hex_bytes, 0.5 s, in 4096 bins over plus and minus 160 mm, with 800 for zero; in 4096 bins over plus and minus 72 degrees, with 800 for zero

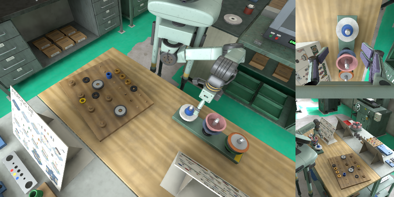R 285 632 400, 0 100 -1, 64 1 77, 91. Base. Camera 835, 4 82 57, 100 -5 0

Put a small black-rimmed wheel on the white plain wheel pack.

E027248418008008003DE800800800
